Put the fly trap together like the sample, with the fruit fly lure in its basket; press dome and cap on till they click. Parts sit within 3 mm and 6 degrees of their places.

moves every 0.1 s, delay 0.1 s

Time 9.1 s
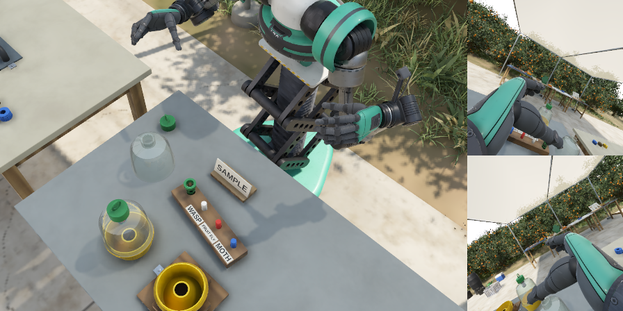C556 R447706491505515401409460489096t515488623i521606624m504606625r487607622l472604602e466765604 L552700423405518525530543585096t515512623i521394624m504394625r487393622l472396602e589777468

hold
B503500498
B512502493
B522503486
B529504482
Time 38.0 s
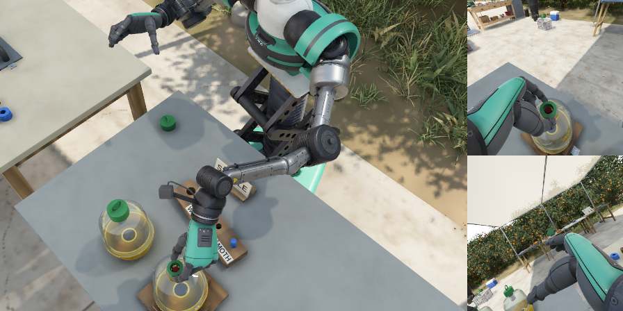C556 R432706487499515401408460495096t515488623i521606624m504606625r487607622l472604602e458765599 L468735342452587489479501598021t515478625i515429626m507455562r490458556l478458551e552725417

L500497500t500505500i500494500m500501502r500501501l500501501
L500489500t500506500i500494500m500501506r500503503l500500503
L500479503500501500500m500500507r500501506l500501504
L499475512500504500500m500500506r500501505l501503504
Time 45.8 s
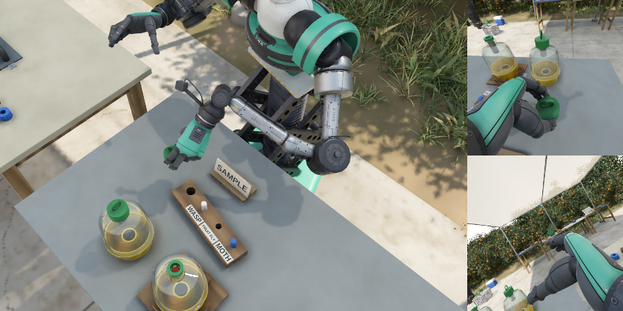C556 R432706487499515401408460495096t515488623i521606624m504606625r487607622l472604602e458765599 L459748424452587513524499597041t515480624i524424625m506424625r490457556l478459551e565741420

L512479451500488500500
L512479452500488500500
L512479452499488500500
L511479451499488500500
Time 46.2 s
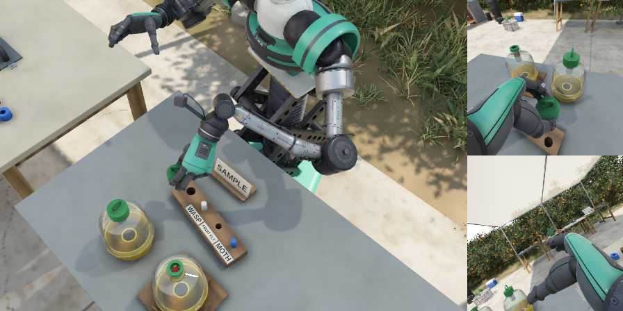C556 R432706487499515401408460495096t515488623i521606624m504606625r487607622l472604602e458765599 L464740402451587504507499600041t515480624i524424625m506424625r490457556l478459551e566737419

L511480451500487500500e496486496
L511480451500487500500
L511480451499488500500
L511480452500488500500
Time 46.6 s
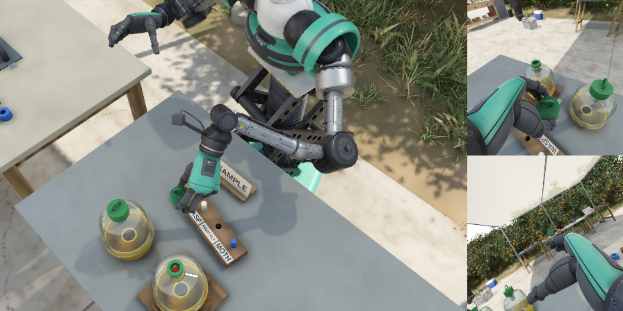C556 R432705487499515401408460495096t515488623i521606624m504606625r487607622l472604602e458765599 L469731381451587495489499599041t515480624i524424625m506424625r490457556l478459551e564731417

L510481451500488500500
L510484451499488500500
L510490453499488500500
L510496457499489500500
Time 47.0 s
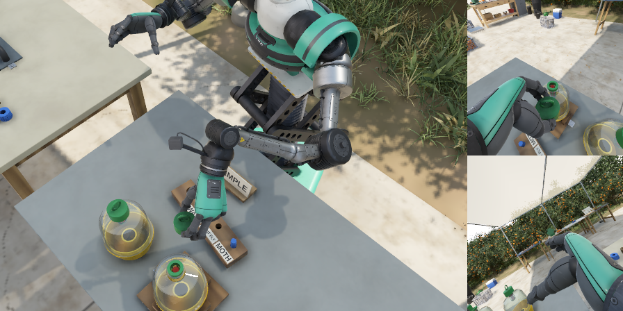C556 R432706487499515401408460495096t515488623i521606624m504606625r487607622l472604602e458765599 L473724360453587487472499596041t515480624i524424625m506424625r490457556l478459551e557726416

L507506467499491500500
L505514478499493500500
L502512489499495500500
L500505497
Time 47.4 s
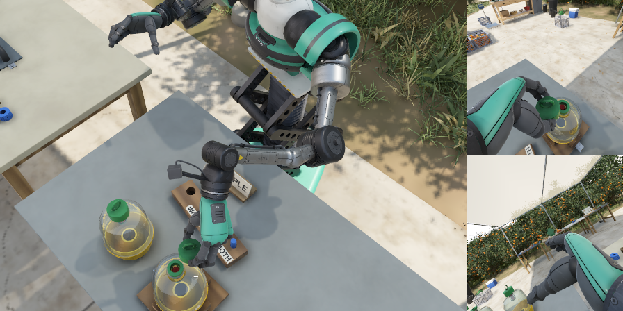C556 R432706487499515401408460495096t515488623i521606624m504606625r487607622l472604602e458765599 L476727347455587481461500592041t515480624i524424625m506424625r490457556l478459551e555725417

hold
hold
hold
hold
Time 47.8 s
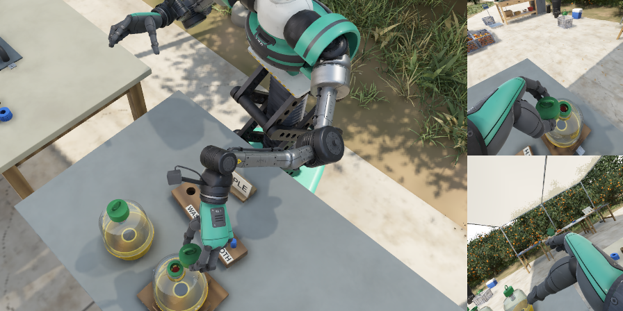C556 R432705487499515401408460495096t515488623i521606624m504606625r487607622l472604602e458765599 L476727347455587480460500592041t515480624i524424625m506424625r490457556l478459551e555725417

L490502495
L480503491
L477504490499500499500
L482504492
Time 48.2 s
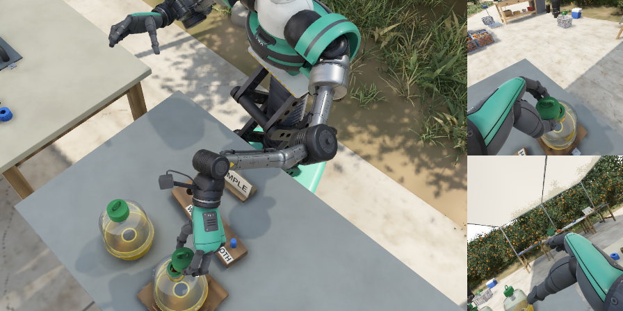C556 R432706487499515401408460495096t515488623i521606624m504606625r487607622l472604602e458765599 L470728343455587480460501592041t515480624i524424625m506424625r490457556l478459551e547723418

L490506495499500500500
L498508498e502501499
L501510500
L501511500
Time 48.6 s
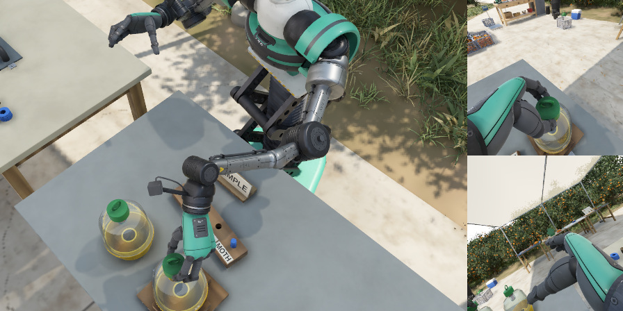C556 R432706487499515401408460495096t515488623i521606624m504606625r487607622l472604602e458766599 L468732342456587479460502592042t515481624i524424625m506424625r490457556l478459551e546723418

L500511500
L500511500
L500511500
L501512500
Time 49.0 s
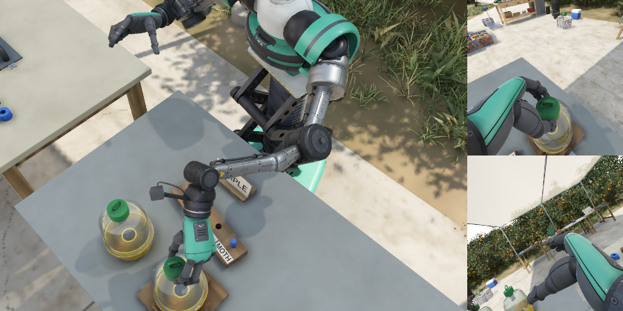C556 R432705487499515401408460495096t515488623i521606624m504606625r487607622l472604602e458765599 L467736342455587479460502592042t516481624i525423625m506424625r490457556l478459551e547725419

L501515500t503461486i496521495m501518495l500499500
L500519500
L499522499
L498524499i498521496m499518495
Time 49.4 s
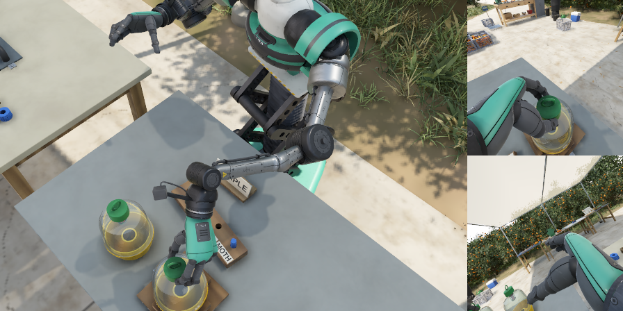C556 R432705488499515401408460495096t515488623i521606624m504606625r487607622l472604602e458765599 L468737342454586477460503592043t520481624i524422625m507424624r490457555l478458551e548727419

L498524499
L498522498
L498514498
L498505498
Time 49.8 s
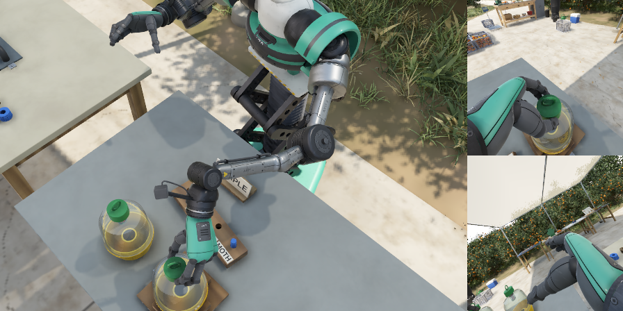C556 R432705488499515401408460495096t515488623i521606624m504606625r487607622l472604602e458766599 L468737343454586477460503592043t521480624i526422625m507424624r490457555l478458551e548727419

L498499498
L498494499
L499494499
L500495500
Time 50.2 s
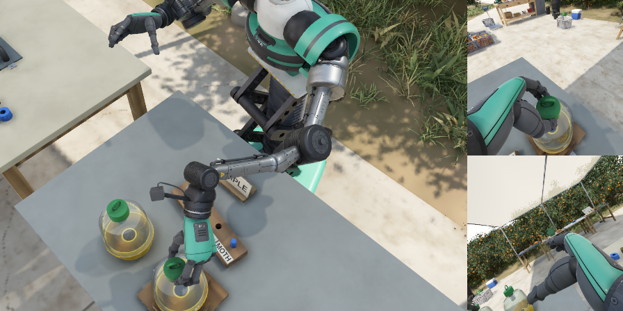C556 R432706487499515401408460495096t515488623i521606624m504606625r487607622l472604602e458766599 L467735342456587479460502592043t517480624i525422626m506423625r490457555l478458551e546725419

Lt504462486m499520494
hold
hold
hold
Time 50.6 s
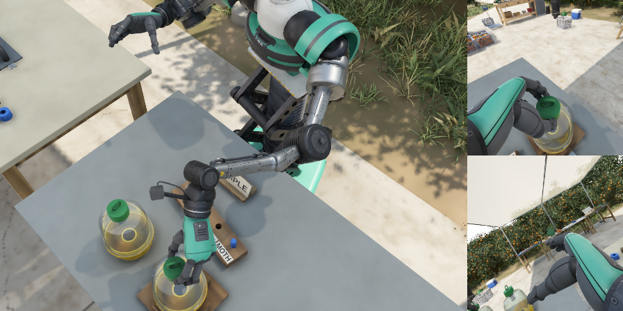C556 R432705487499515401408460495096t515488623i521606624m504606625r487607622l472604602e458765599 L467735342456587479460501592043t517480624i525422626m506423625r490457555l478458551e546725419

L500501500
L500502501t503470491i498517497m500515496
L500503501t501490498i499506499m500505499
Lt500501500i500499500m500499500
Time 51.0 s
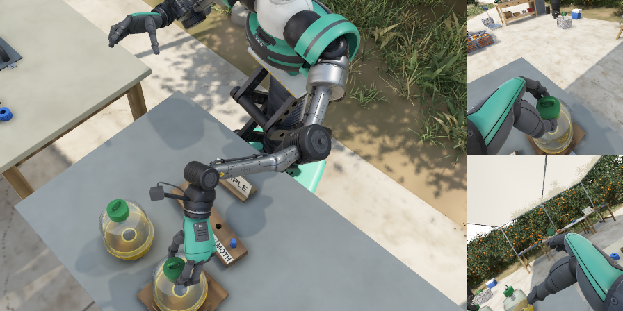C556 R432705487499515401408460495096t515488623i521606624m504606625r487607622l472604602e458765599 L467736342456587479460502592044t518481624i525422626m506423625r490457555l478458551e547726419

Lt500501500
L500500500t500501500i500498500m500498500
Lt500501500i500498500m500498500
L500498500t500505500i500494500m500494500r500501501l500501501
L500490500t499509500i500494500m500492500r500501502l501502504
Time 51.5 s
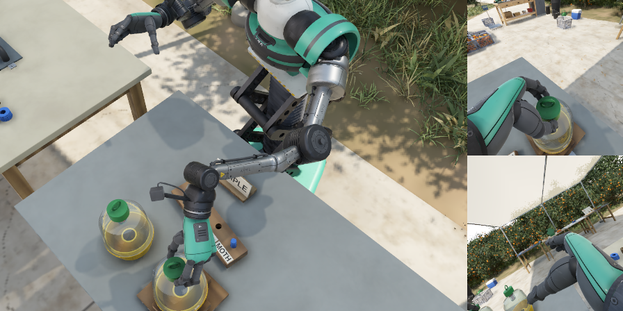C556 R432705487499515401408460495096t515488623i521606624m504606625r487607622l472604602e458765599 L467736342455587479460502592050t517484624i525419626m506420625r490457555l478458551e546726419

L501479500t498507500i499497500m500495500r500502506
L502468501t498503500i499501500m501500500r500501504l501502505
L503459502t499499500r500502506l500500503
L508453505r500501505l500500503e498476498
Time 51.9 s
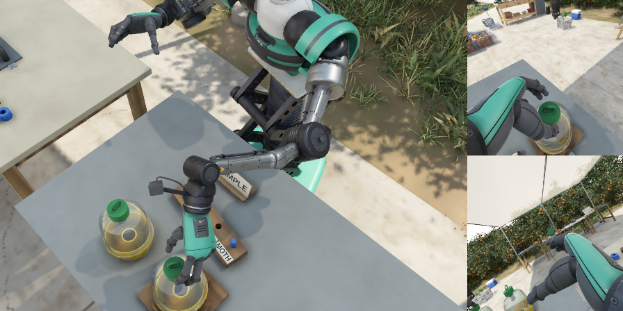C556 R432706487499515401408460495096t515488623i521606624m504606625r487607622l472604602e458765599 L468726342455587479460501591061t515491624i524416626m506415625r490459561l478460556e544720419

L514449508
L517449508
L517453508r500500501l501500501
L514460507
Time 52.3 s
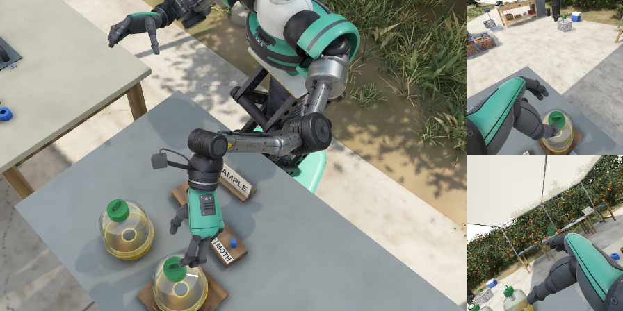C556 R432705487499515401408460495096t515488623i521606624m504606625r487607622l472604602e458765599 L474705345456587479459502591059t515490624i524416626m507416625r490460565l478460558e545710418

L511469505500501500500r500500501
L506482503l500501501
hold
hold
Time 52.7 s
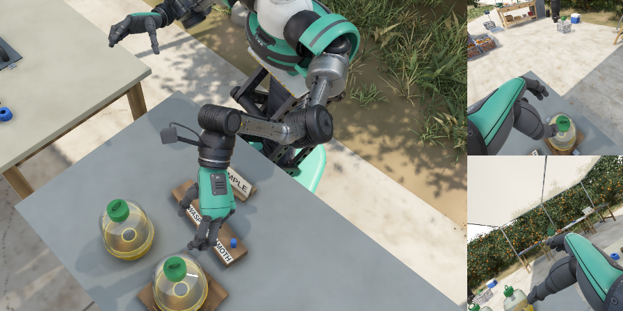C556 R432705487499515401408460495096t515488623i521606624m504606625r487607622l472604602e458765599 L478694347455587479460502592059t515490624i524416626m507416625r490460566l478461559e545706418

hold
hold
hold
hold
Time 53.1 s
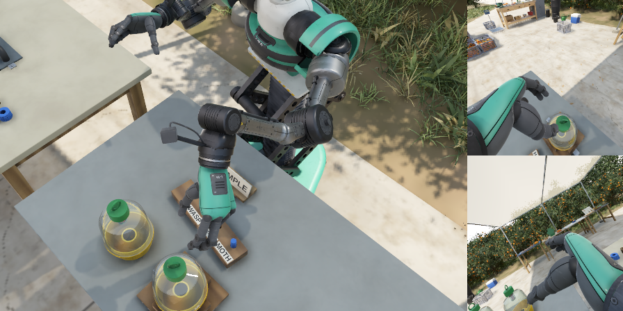C556 R432706487499515401408460495096t515488623i521606624m504606625r487607622l472604602e458765599 L477694347455587479460502592059t515490624i524416626m507416625r490460566l478461560e545706418

hold
hold
hold
hold
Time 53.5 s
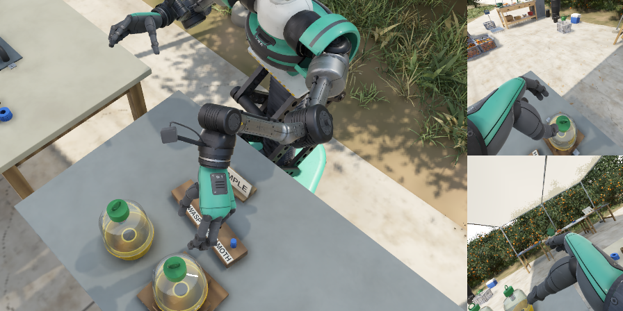C556 R432705487499515401408460495096t515488623i521606624m504606625r487607622l472604602e458765599 L477694347455587479460502592059t515490624i524416626m507416625r490460566l478461560e545706418

done
